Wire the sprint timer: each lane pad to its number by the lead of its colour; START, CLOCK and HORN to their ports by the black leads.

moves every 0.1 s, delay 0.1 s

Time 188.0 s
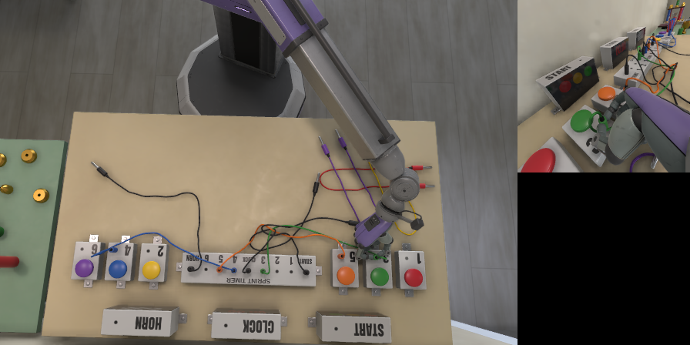C577 R578769253532571437406513468000t520536605i519558602m507532569r492529563l482531556e573725314

R499499500t498501498i499502500m500503513r500500506l500501512
R499499500t498493499i499509502m500502509r499502511l500501508
Rt497492500i498509503
R498499501t498492500i499508502m500501503r499502506l500501502
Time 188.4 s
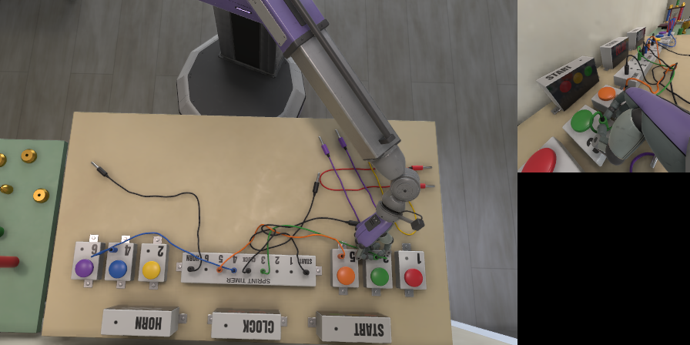C577 R579769253532571437406513468000t519534604i519561603m507534580r492530572l482531565e573724315

R497497504t499495500i500502501l500501502
R496495508m499501503l500501505
R493490514m499501503r500500501
R491486518t500501501i500499500l500501502
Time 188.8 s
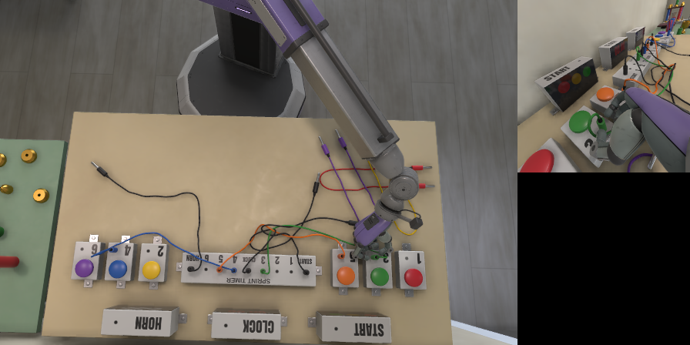C577 R578768254532571437406514468010t517526604i518567605m507535583r491532578l482532568e572724316

R490483519t501502500m500501502l500500501
R491483517t501503500l500500501
R495488510
R498495504t500501500m500500501
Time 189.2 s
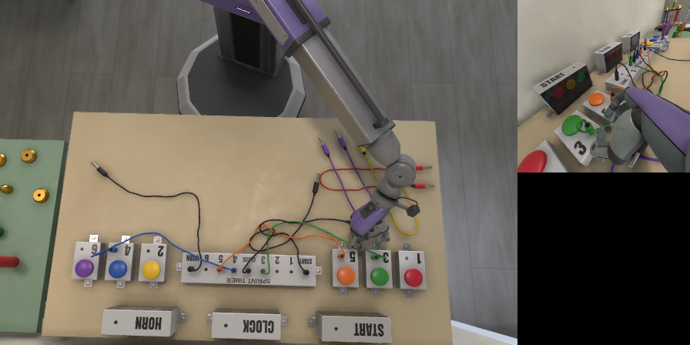C577 R574762261532571437406514468009t517528604i518567605m506536586r491532579l482532570e568718323

hold
hold
hold
R499493502505499502500
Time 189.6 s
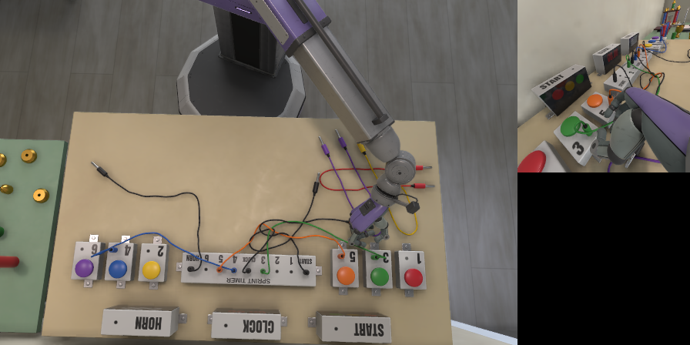C577 R574761261532571437406514468007t517529604i518567605m506536587r491532579l482532570e567718323

R498486505510499504500
R495480513515498507500
R491480523519498509500
R487481537521497510500
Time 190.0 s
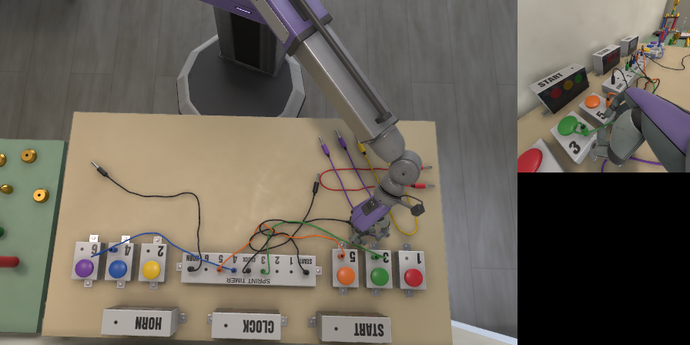C577 R573757264529579446406512468007t517529604i518567605m506536587r491532579l482532570e568711322

R484483548523497511500
R481488556523497511500
R479492559522498511500
R478497561522498510500
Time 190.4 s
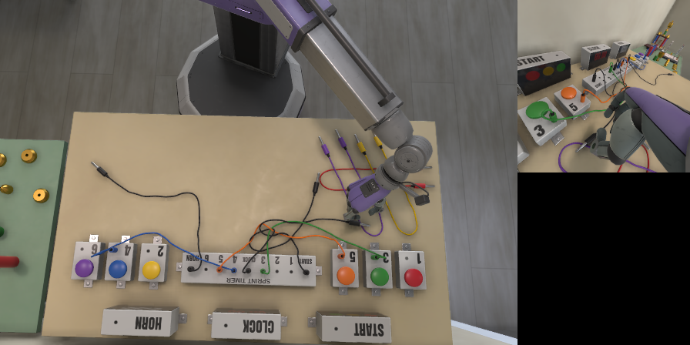C577 R567751282518595473406508467007t517529604i518567605m506536587r491532579l482532570e566699327

R478499563522497510500
R478501563523497511500
R479504562523497512500
R480513558525497512500
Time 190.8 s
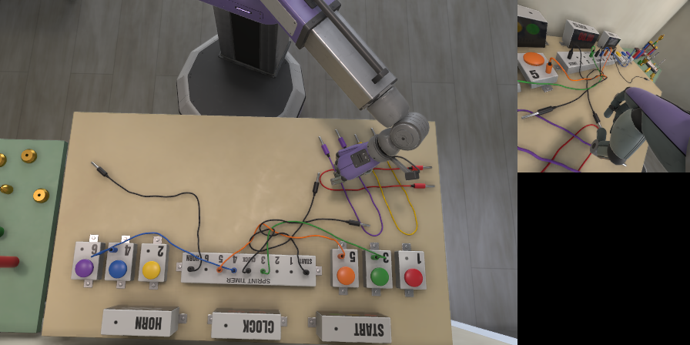C577 R558751307505600501406505465007t517529604i518567605m506536587r491532579l482532570e563696338

R482524552526497512500
R486535537525498512500
R491541523523498511500
R496539510519498509500
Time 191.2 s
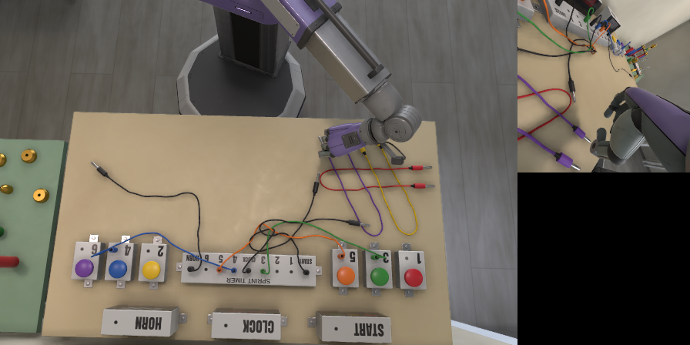C577 R550759329488593533407501463007t517529604i518567605m506536587r491532579l482532570e563705343

R499535503514498507500
R500526500508499504500
R499519500
R499510501
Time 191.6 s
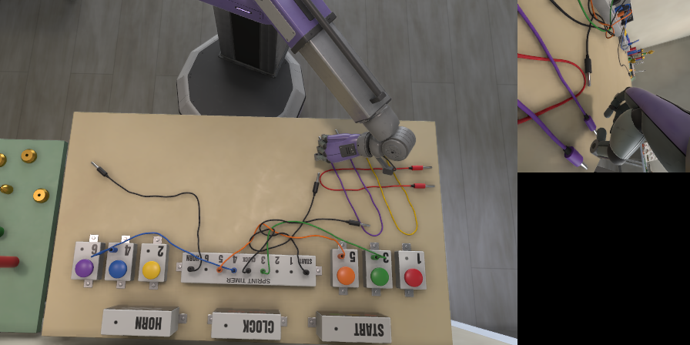C577 R549773331478583551408499461007t517529604i518567605m506536587r491532579l482532570e568721337

hold
hold
R499499500
hold
hold
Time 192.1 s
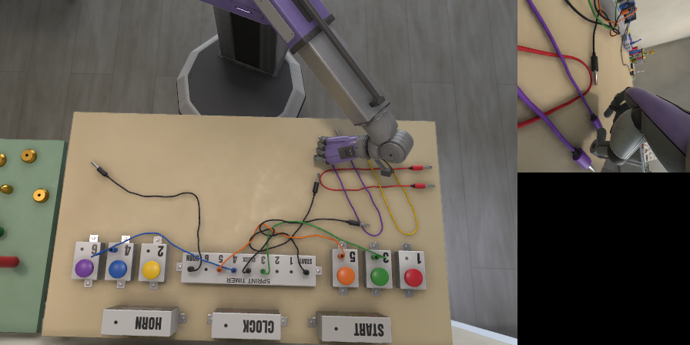C577 R549776332478583551408500461007t517529604i518567605m506536587r491532579l482532570e568724337

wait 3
R499501500500501499500
R499504499
R499506499
R499507500
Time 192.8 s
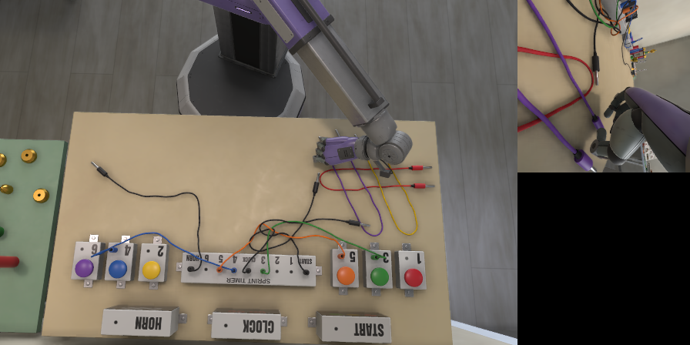C577 R549777331479583552408500461007t517529604i518567605m506536587r491532579l482532570e567724337

R499507501
R499505501
R500503500
hold
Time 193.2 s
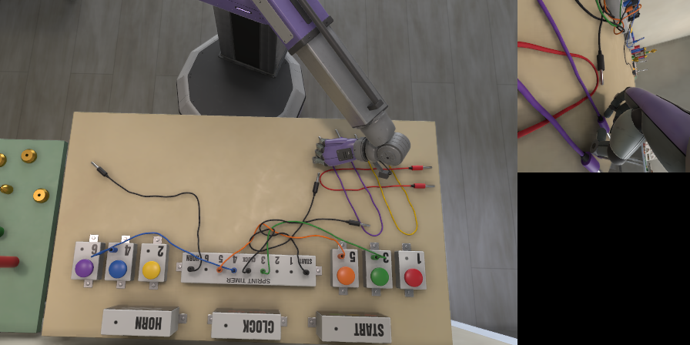C577 R549780331479583552408500461007t517529604i518567605m506536587r491532579l482532570e567727337

hold
R499499501
hold
Rt500503500i500496499
R499501500t500504500i500495499
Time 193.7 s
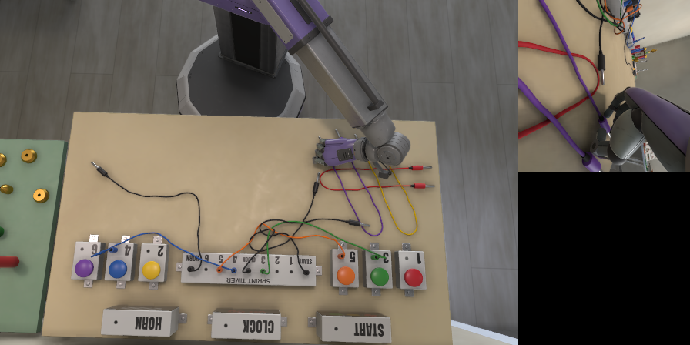C577 R549780331479583552408500461007t517529604i518567605m506536587r491532579l482532570e568727337

Rt500504500i500495499
R499501500t500503500i501495499
Ri501495499
Rt500502500i501495499
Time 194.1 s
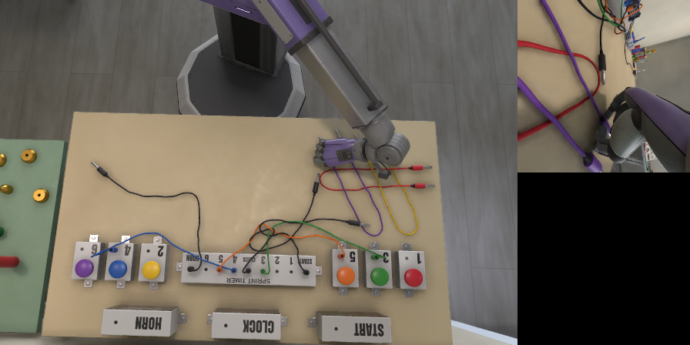C577 R549780331479583551408500461000t517533604i519561604m506536587r491532579l482532570e568728336

Rt501503497i501495497m500500499r500499498
Rt502515490i503485490m500499496r500499496l501500497
Rt504525482i506478481m500498496l502499496
Rt503521486i505481485m500498496r500499496
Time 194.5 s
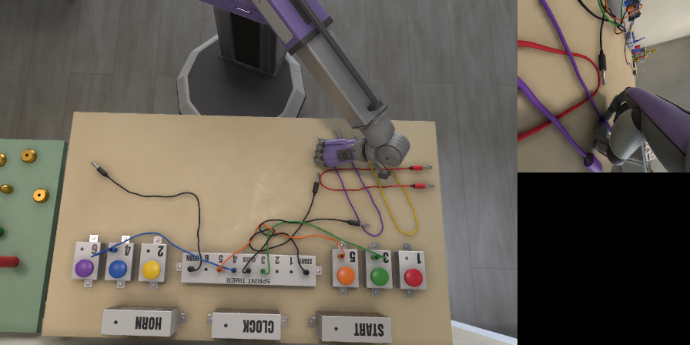C577 R549781331479583551408500461000t518535603i519558603m506536584r491531577l482532568e568728336

Rt502517489i503485490m500498496r500499496l502499496
Rt501513492i502489493m500498496r500499496l501499496
R499497501m500499496r500499496l501499496
R499493500t501515489i502485490m501499496r500499496l501499496
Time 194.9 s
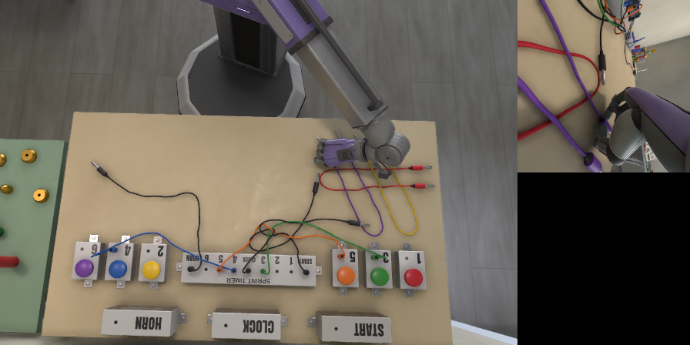C577 R549780331479583551408500461000t518536604i521558603m506533580r491530573l483530563e568727336

R498488500t502514490m501499496r500499496l501500496
R496483499t502510493i499489493m500499496r500499496
R494480499i501489493m500499496r500499496
R494483498m500500496r500500496l500501499
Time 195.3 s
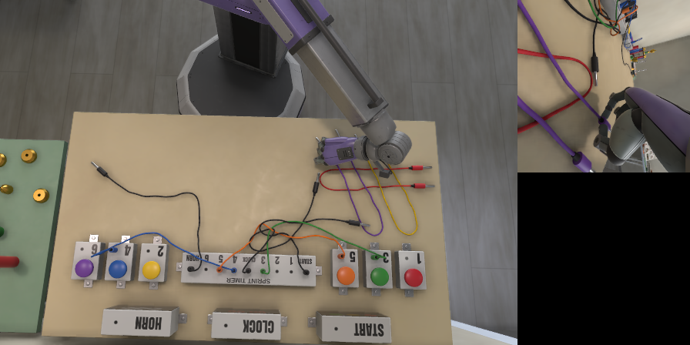C577 R548775331479583551408500461000t517537604i525558604m507532575r492529569l484530559e567724336

R496490499r500500496l500501499
hold
Rt504509493i495489492m500501498r500500496
hold
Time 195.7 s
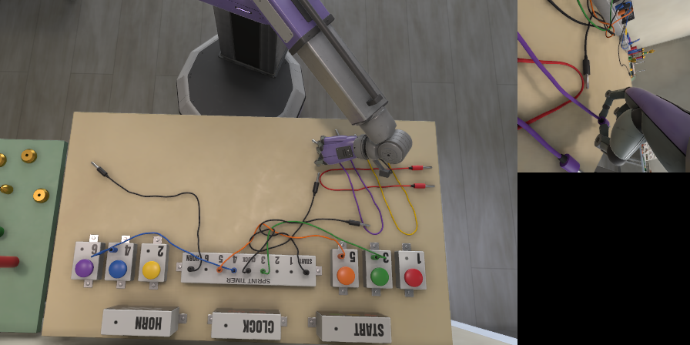C577 R547772331479583551408500461000t516537603i526558604m507532571r492529566l483531557e566720336

hold
hold
Rt502510492i502488493
hold
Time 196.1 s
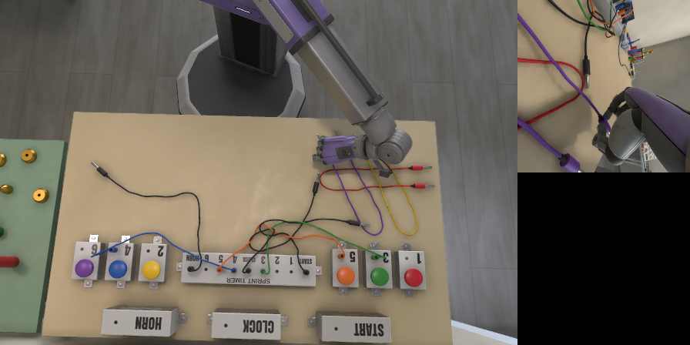C577 R547772331479583552408500461000t520536604i519559603m507533570r492528565l483531556e566720336

R498499503
R495499508500499500500
R489498514500498500500
R484496520500496500500
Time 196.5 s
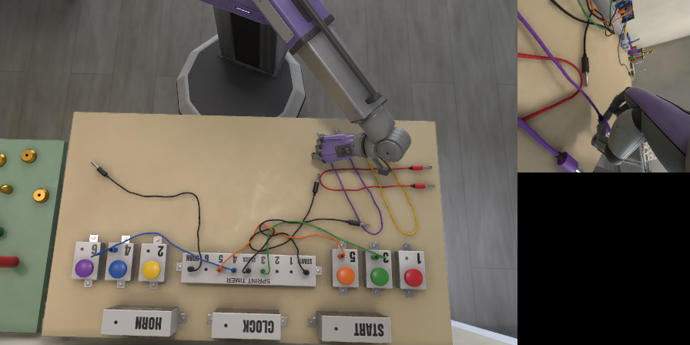C577 R546772332478583551408500461000t520536604i519559603m507533570r492528565l483531556e565720337

R477495525500495500500
R470493527500495500500
R462492524500495500500t500512491
R455490519500495500500t500515488i503485490
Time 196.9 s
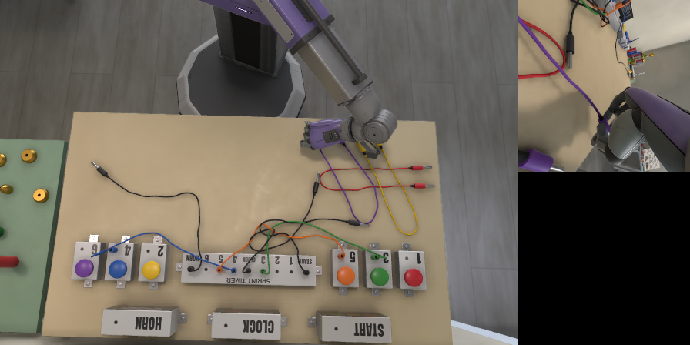C577 R536770342475583550411500455000t521536604i519559603m507533570r492528565l483531556e557718348

R450489513500495500500t501518486i504483488
R446488505500495501500t501521484i504481486
R445487499500495501500t502523481i505479484
R445487495500495501500t502525478i506478481
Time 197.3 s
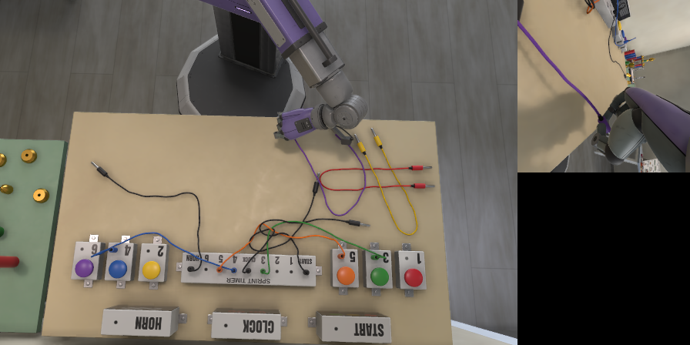C577 R516766346472583548414501449000t520536604i519558603m507533570r492528565l483531556e540714357

R449488493500495500500
R454489491500496500500t501529474i506476480
R461490491500497501500
R470492493499497501500
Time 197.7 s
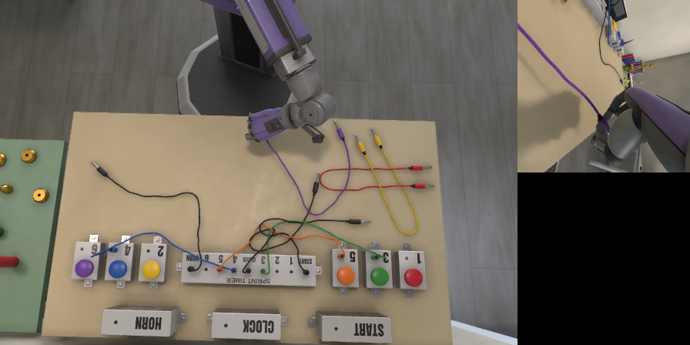C577 R496761343470583547417501444000t521536605i519557602m507533570r492528565l483531556e522709358

R481495495
hold
Rt500526477i505478483m500500499l500500499
Rt499522481i504481487m500499498r500500496l500500498
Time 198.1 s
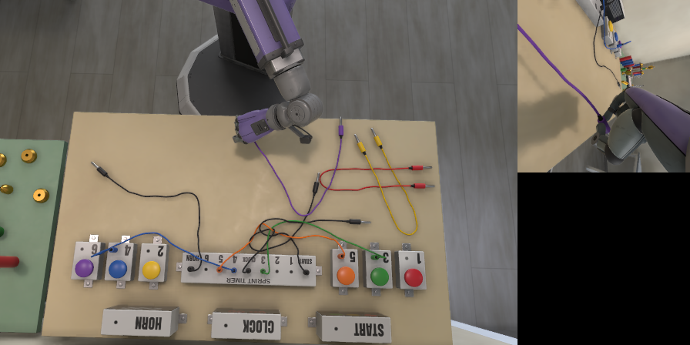C577 R490760341468583546418500442000t521536605i519558603m507533570r492528565l483531556e515707358

Rt499519485i503484491
R499499500t499515488i502487493r500500498
Rm500500501l501500501
hold
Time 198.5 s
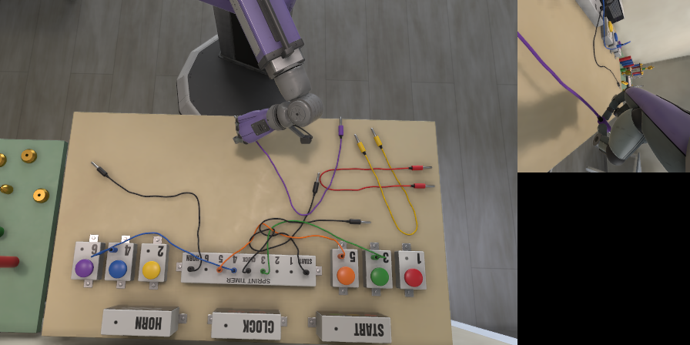C577 R490760341468583545418500442000t518537605i520559605m507532568r492528562l483531554e515708358

hold
Ri500485491r500501500l500500502
hold
R499495497501499498500
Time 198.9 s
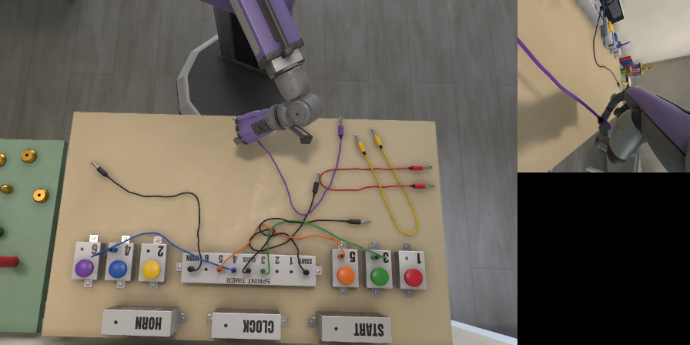C577 R490760341468583545418500442000t517537604i521559605m507532569r492529563l483531555e515708358

R498487492503499494500
R494476485505499488500
R489467479506498483500
R481459475506498478500
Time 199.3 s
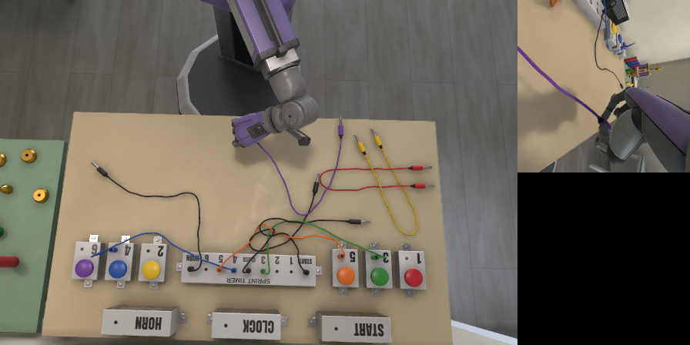C577 R489753336477584549420512442000t517537604i521559605m507532569r492529563l483531555e512702354

R472452473505497473500t503516488i501484489l501500502
R463449473502497470500t504514489i501485490m500501500
R457450473499498470500t504517487i502482488
R454457470496499471500t504520484i504480486
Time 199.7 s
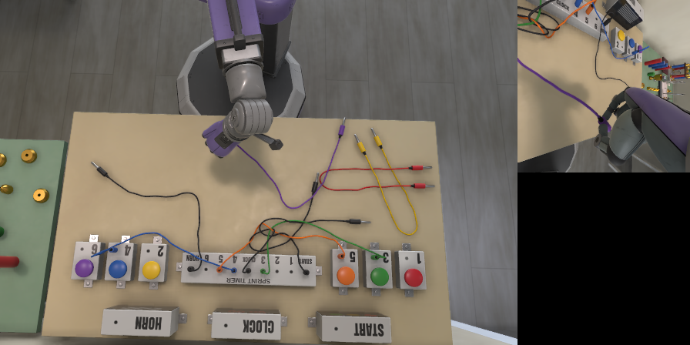C577 R479735326506584554433543440000t518536605i519559605m507532569r492529564l483531556e491681344

R450464464493499471500t504523481i505478483
R447478460490500473500t504526478i506477481
R442493460488502475500t504528475i507475478
R441506461486503478500t504529473i507474477
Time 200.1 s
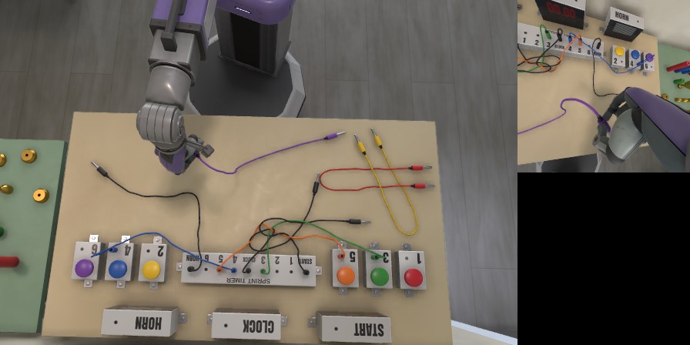C577 R460722310538580546454560435000t519536605i519558604m507533570r492529564l483531556e459668334

R439515462484505480500
R440520463483506482500t504529472
R440522465482506484500
R441522465481507487500
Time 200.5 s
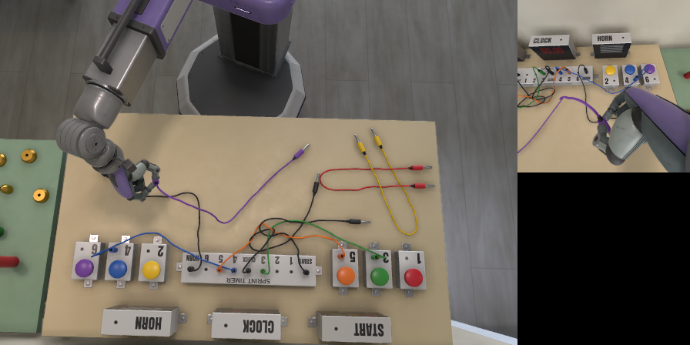C577 R437728294562574527466556425000t519536605i519558604m507533570r492529564l483531556e426675328

R442523465481509489500
R443524465481509490500
R444524466480510491500
R444524466480511493500
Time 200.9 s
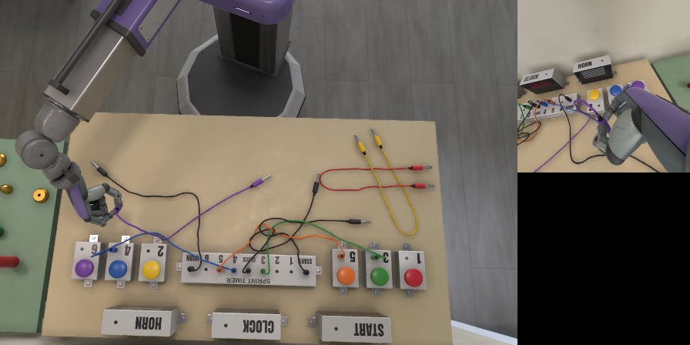C577 R414736279575566502466541415000t519536605i519558604m507533570r492529564l483531556e400689325

R446525466480512494500
R450527468480511496500
R456529472481511497500
R467530479483511498500
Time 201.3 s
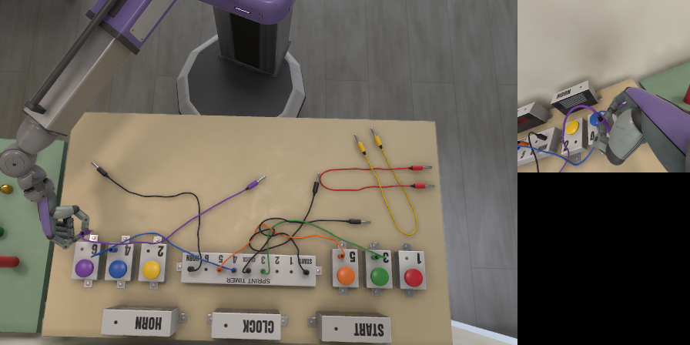C577 R392745264578557474456520413000t519536605i519558604m507533570r492529564l483531556e381706323

R476531484486510499500
R485528489490507499500
R491523492
R496515495
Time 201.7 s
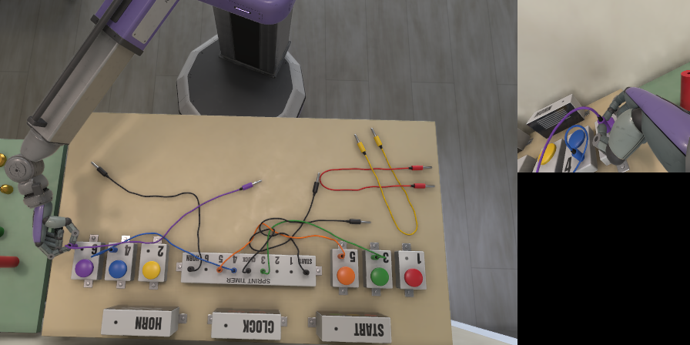C577 R382755257575549456447506416000t519536605i519558604m507533570r492529564l483531556e374723322

R499508499
Rt503526476i506477481l501500500
R501499501t502523480i505480485m500499498r500499497l500500498
Rt501519484i503484489
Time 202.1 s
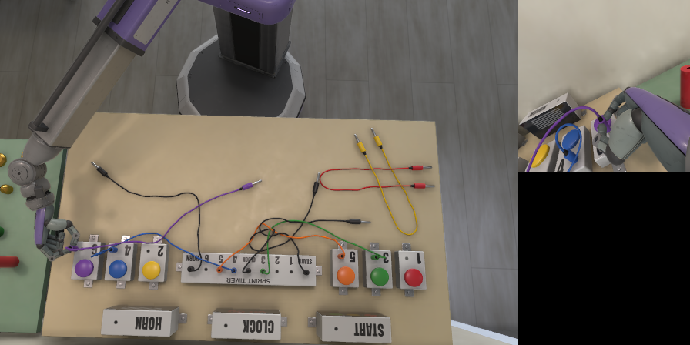C577 R381759256575549455446506416000t519536605i519558604m507533570r492529564l483531556e372728322

Rt501516487i503487492m500499499
Rr499500500l501500501
hold
Rm500501501l501500502
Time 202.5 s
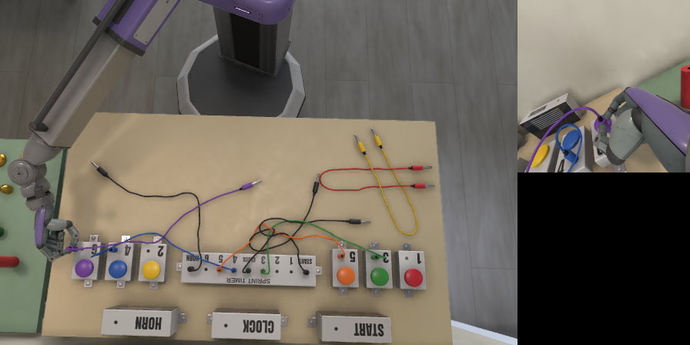C577 R381759256575549456446506416000t518536605i519559604m507531568r492528562l483531554e372728321

hold
hold
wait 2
R501499501
hold
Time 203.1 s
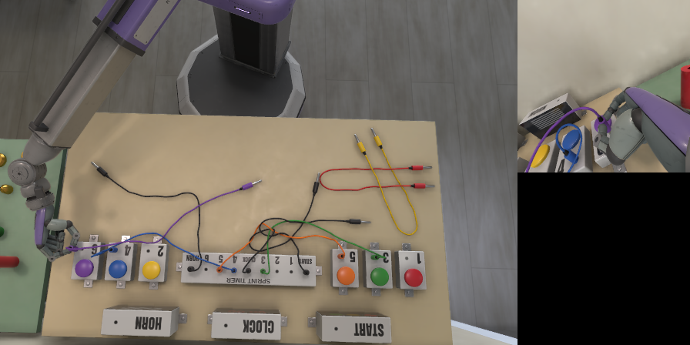C577 R381759256575549456446506416000t518536605i519559604m507532569r492528563l483531555e373728321

hold
hold
hold
R500499501502500501500
R500500502504500501500
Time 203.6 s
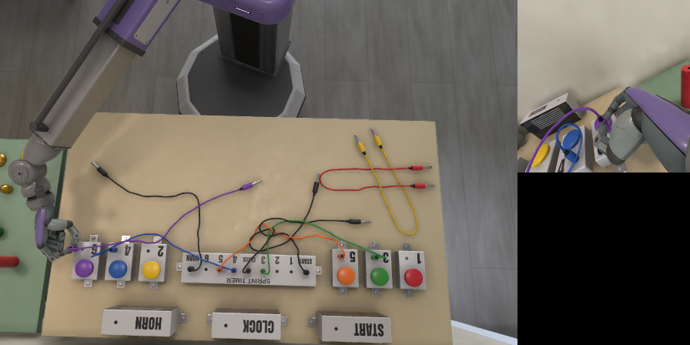C577 R382759256575549456446506416000t518536605i519559604m507532569r492528563l483531555e373728321

R500501501
R500503501
R500503501
R500502501
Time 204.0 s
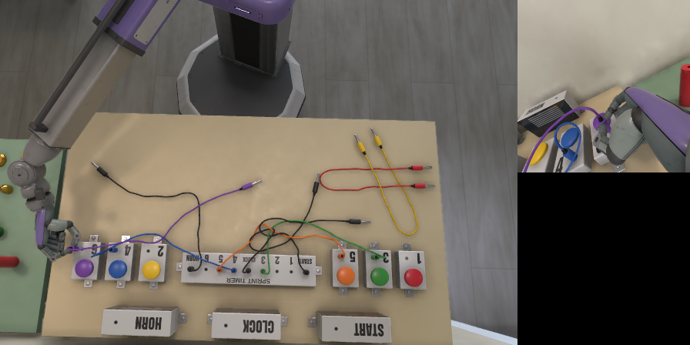C577 R382760256575551457446509416000t518536605i519559604m507532569r492528563l483531555e373727321

R500502501
R501502501
hold
hold
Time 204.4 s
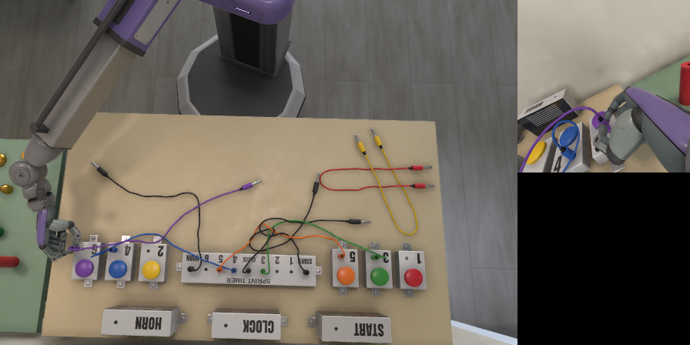C577 R382761256575551457446509416000t518536605i519559604m507532569r492528563l483531555e373728321

hold
R500500501
R500501501
R500501501
hold
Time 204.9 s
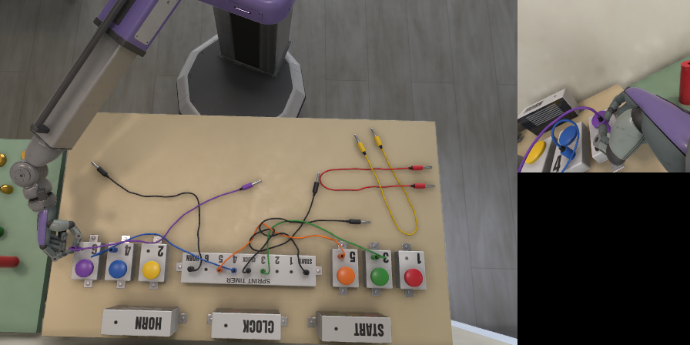C577 R382762256575551457446509416000t518536605i519559604m507532569r492528563l483531555e373729321

hold
R500501501
R500504501
R500506500
R501507500
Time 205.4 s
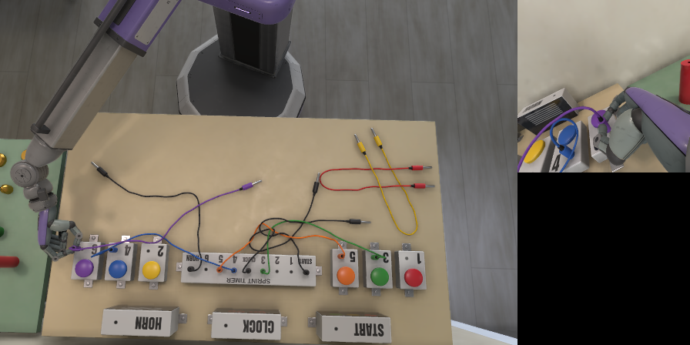C577 R382763256575551457446509416000t518536605i519559604m507532569r492528563l483531555e373730321

R501509500t501517485i503485491m500500501r500501500l500500502
R501511500t501520483i504483489
R501510500t502522480i505480486
R502511500t502525478i505478484l501500501
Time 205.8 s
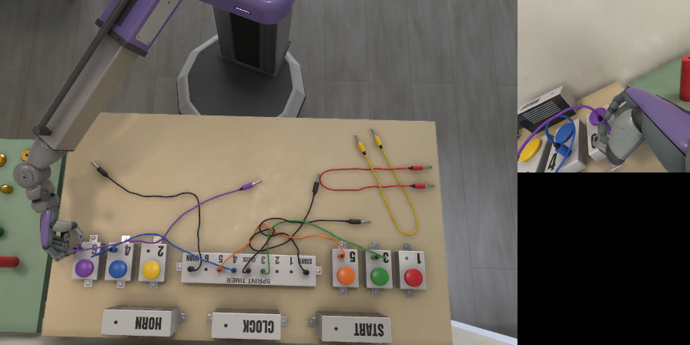C577 R382765256575551457446508416000t519536605i519558604m507532570r492529564l483531556e373732320

R502512500t502527475i506476481
R502513500t502528476i507474475
R502511500
R502509500
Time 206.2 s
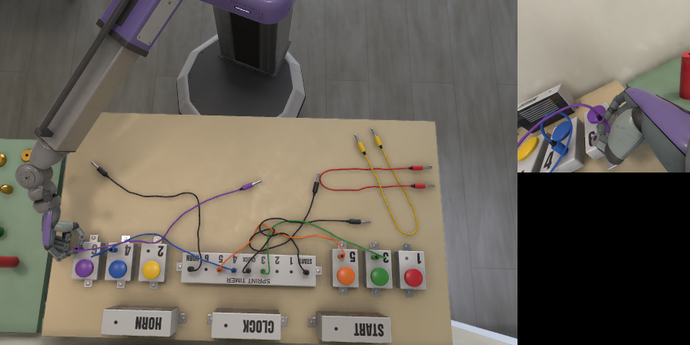C577 R381768256575551457446508416000t521536605i519558604m507532570r492529564l483531557e373734320

R502507500t501528475
hold
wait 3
R501502500t500517489i503485490
R500499501t500499500i500499500r500499500
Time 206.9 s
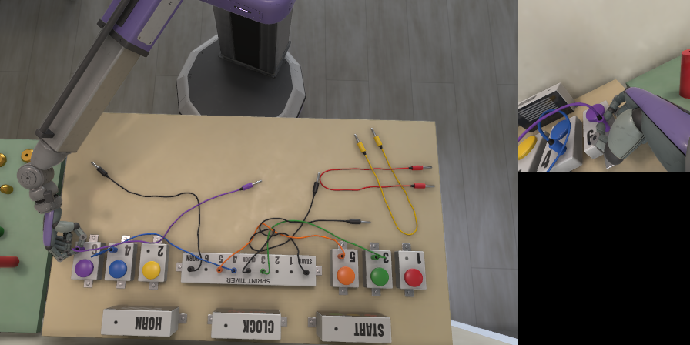C577 R381769256575551457446508416000t522536605i519558603m507532570r492529564l483531557e372736320

Ri500501500r500500501
R501499500r500500499
R501498500t500499499i500501500r500500499
Ri500501500r500500499
